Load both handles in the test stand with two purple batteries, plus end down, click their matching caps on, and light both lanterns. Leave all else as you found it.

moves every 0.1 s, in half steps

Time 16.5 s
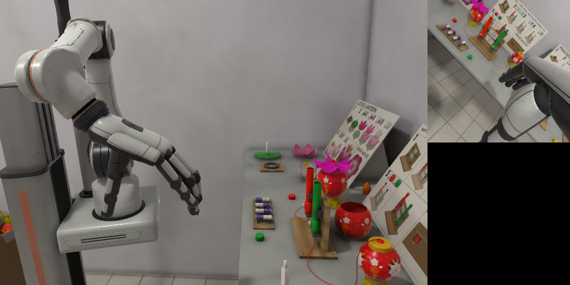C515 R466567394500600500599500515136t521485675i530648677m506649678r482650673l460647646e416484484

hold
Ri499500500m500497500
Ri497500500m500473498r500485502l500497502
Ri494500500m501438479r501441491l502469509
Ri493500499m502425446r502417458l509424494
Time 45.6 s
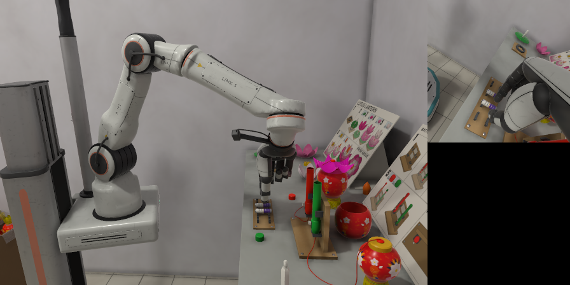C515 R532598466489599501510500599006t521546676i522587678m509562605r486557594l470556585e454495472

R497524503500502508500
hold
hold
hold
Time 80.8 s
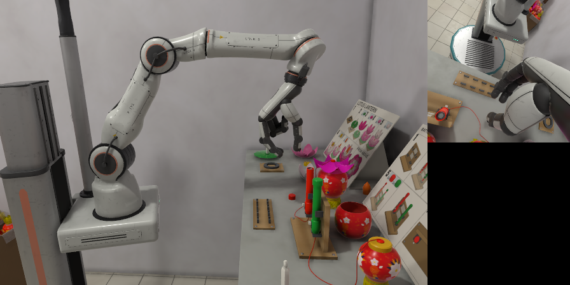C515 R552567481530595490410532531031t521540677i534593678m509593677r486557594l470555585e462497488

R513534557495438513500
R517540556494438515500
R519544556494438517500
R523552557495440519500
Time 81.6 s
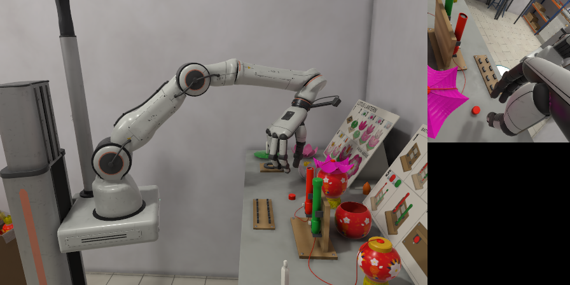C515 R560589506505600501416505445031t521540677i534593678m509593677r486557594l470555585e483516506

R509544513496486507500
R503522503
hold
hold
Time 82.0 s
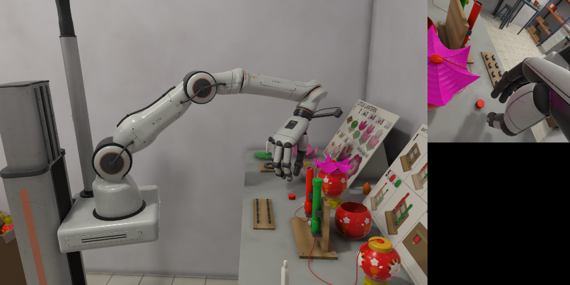C515 R562598509499600499422499437031t521540677i534593678m509593677r486557594l470555585e486521508

hold
hold
hold
R499498498
R499498496
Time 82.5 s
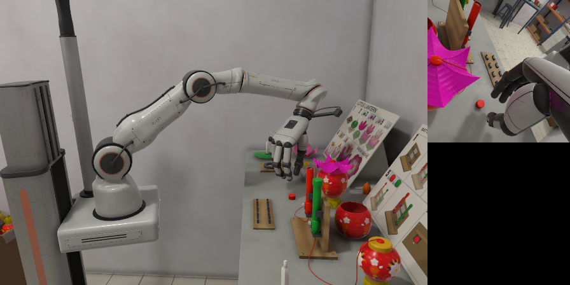C515 R562598508500600499422500437031t521540677i534593678m509593677r486557594l470555585e486521508

hold
hold
hold
R497516489
R495534478502500500500
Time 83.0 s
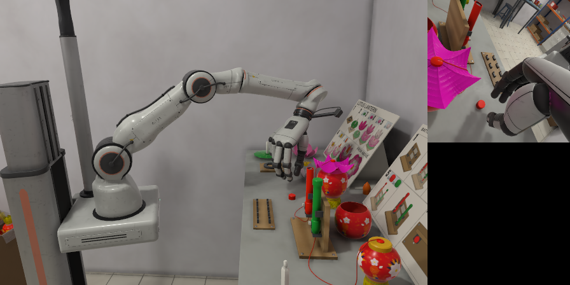C515 R562599508500600500422500437031t521540677i534593678m509593677r486557594l470555585e486521507

R496542474
R497540479
R498538485
R497534489
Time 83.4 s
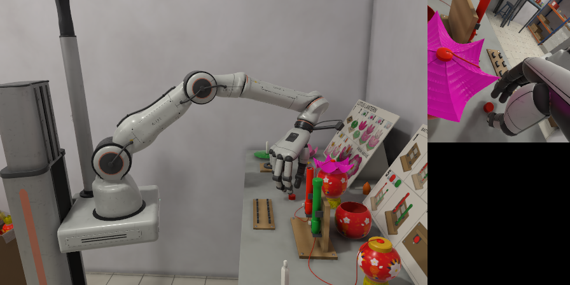C515 R562609503499600501422500437031t521540677i534593678m509593677r486557594l470555585e487521506

R498530493
R499524498
R498512500
hold
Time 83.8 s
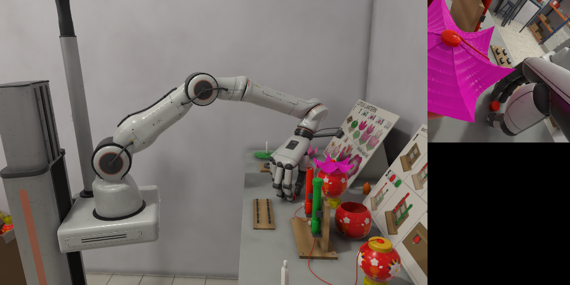C515 R562614502500600500422500437031t521540677i534593678m509593677r486557594l470555585e487522506

R496500499
hold
Rt500503500i500496500m500498501
Rt500505500i500494500m500496501
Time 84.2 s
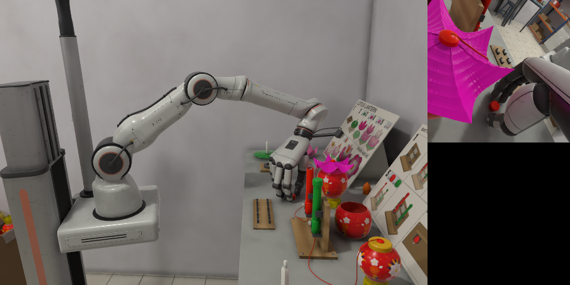C515 R562614502500600500422500437031t521540677i534592678m509593678r486557594l470555585e487522506

Rt500505500i500494500m500495500
Rt500505500i500493500m500494500
Rt500505500i500494500m500494500
Rt500506500i500493500m500495500
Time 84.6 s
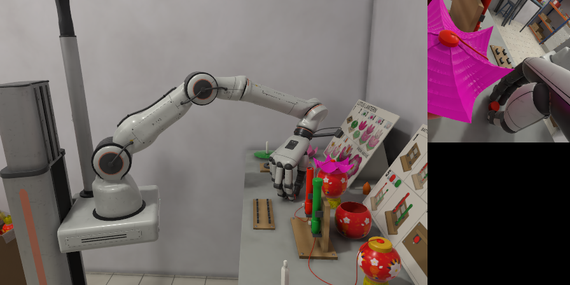C515 R562614502500600500422500437019t521544677i534583679m509585678r486557594l470555585e487522506

Rt500501499i499498499m500494499
Rt500501499i499499499m500494500
Rt500508498i499494498m500498499
Rt501518495i499489497m500496497r500501497l500501497
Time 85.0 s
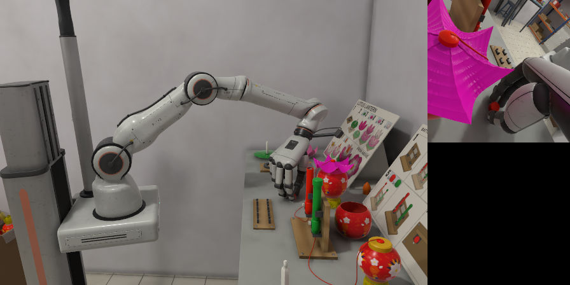C515 R561614502500600500422500437016t521544677i534582678m509581678r486557594l470555585e487522506

Rt502527492i498486496m499492495r500500496l501500496
Rt503529491i497486495m499489495r500500496l501501496
R499498498r500500496l501501496
R499484498501502496500i496486495r500500496l501501496
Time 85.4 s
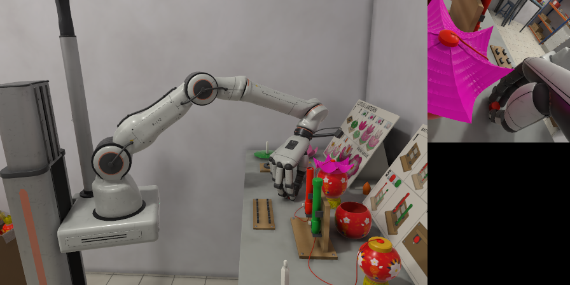C515 R562614502500600500422500437012t519547677i535580679m508582678r486557589l470556580e487522506

R495466495501504494500t506526492r500500496l500501497
R486442488504514491500t506526491m500488494r499501496l500501497
R479428478509526488500r499501496l500501497
R473422467512540486500
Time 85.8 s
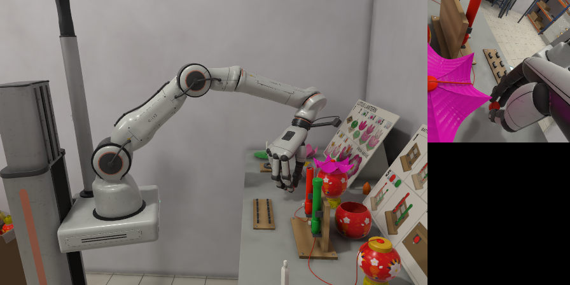C515 R560605501506600502418506444012t520547677i534581679m509582678r486557584l470558576e481513502

R469424459514552487500r500501497l500501497
R471434458515558489500
R474442456515558491500r500502498l500501498
R478450457514558493500
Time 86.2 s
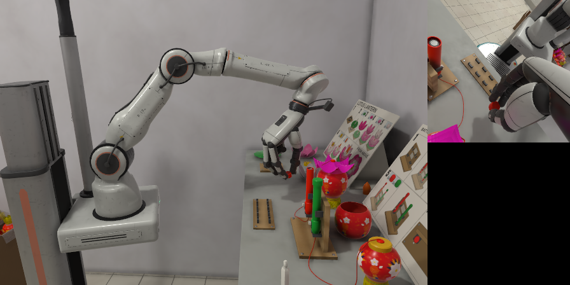C515 R554589492520598507403521486012t520547677i534581679m509582678r486559580l469559572e471503492

R481454460516558494500
R485456459517558496500i496485494r499502499
R490456458517558498500
R494460459516558500500
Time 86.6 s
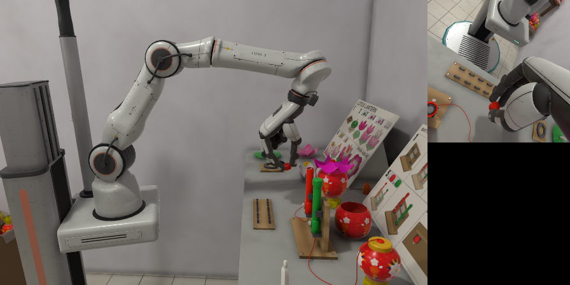C515 R552579483528596508408524531012t520547677i534581679m509582678r486561579l469559572e464498484

R494462459518558500500
R496462458518558500500
R500462457520556503500
R504464458522554503500
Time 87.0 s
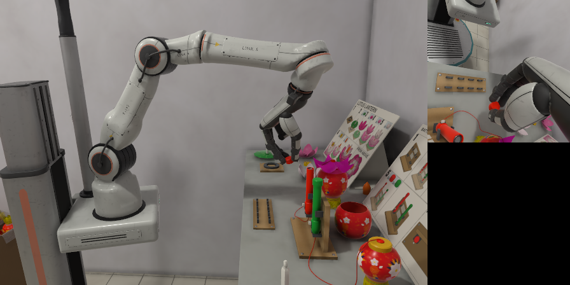C515 R552571474530595508431516570012t520547677i534581679m509582678r485561579l469559572e460496477

R507464454522556503500
R510464453523554506500
R514466452525554506500t506526491
R517470449527552509500
